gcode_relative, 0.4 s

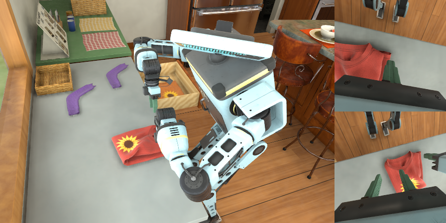R 339 -127 934, 0 26 -97, 0 97 26, 49. L 349 78 844, 0 2 -100, 1 100 2, 0. Base. Camera 631 786 1741, -28 -70 -65, -94 33 5

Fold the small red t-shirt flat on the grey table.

T1 G91 G1 X0.2 Y0.2 Z0.5
T2 G91 G1 X-2.0 Y-11.0 Z8.0 A4.2 B0.1 C0.0 S22.0
